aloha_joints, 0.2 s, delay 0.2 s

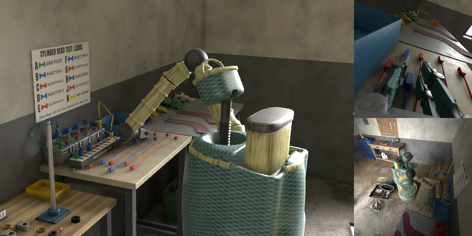R joints 145 15 22 117 -95 -92 -34, 698 -342 834, 23 -91 -34, -97 -24 0, 26. Torso joints 319. Base. Camera -654 1433 1561, 52 -81 -27, -84 -55 2
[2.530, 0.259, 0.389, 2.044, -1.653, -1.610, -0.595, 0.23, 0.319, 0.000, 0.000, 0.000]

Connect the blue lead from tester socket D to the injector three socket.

[2.541, 0.258, 0.393, 2.040, -1.644, -1.610, -0.609, 0.00, 0.319, 0.000, 0.000, 0.000]
